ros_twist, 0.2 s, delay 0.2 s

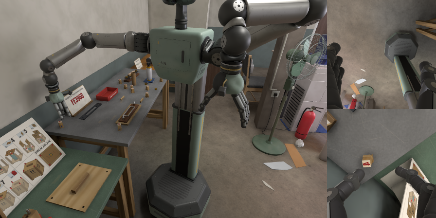R 458 -641 130, -1 0 -100, 27 96 0, 51, tips 0 -38 145, 23 102 129, 0 31 146, -23 102 129. L 423 361 427, 0 0 -100, 0 -100 0, 126, tips 0 76 145, 23 -74 147, 0 -74 147, -23 -74 147. Base. Camera 985 482 757, -73 -46 -50, -53 85 0

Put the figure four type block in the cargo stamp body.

right_twist: {linear: {x: 0.003, y: -0.043, z: -0.070}, angular: {x: 0.00, y: 0.00, z: 0.00}}
right_gripper: {position: 0.057}
right_thumb: {thumb_x: 0.000, thumb_y: 0.000, thumb_z: 0.000}
right_index: {index_x: 0.000, index_y: 0.000, index_z: 0.000}
right_middle: {middle_x: 0.000, middle_y: 0.000, middle_z: 0.000}
right_ring: {ring_x: 0.000, ring_y: 0.000, ring_z: 0.000}
left_twist: {linear: {x: 0.001, y: -0.002, z: 0.000}, angular: {x: 0.00, y: 0.00, z: 0.00}}
left_gripper: {position: 0.126}
left_thumb: {thumb_x: 0.000, thumb_y: 0.000, thumb_z: 0.000}
left_index: {index_x: 0.000, index_y: 0.000, index_z: 0.000}
left_middle: {middle_x: 0.000, middle_y: 0.000, middle_z: 0.000}
left_ring: {ring_x: 0.000, ring_y: 0.000, ring_z: 0.000}
cmd_vel: {linear: {x: 0.000, y: 0.000}, angular: {z: 0.00}}
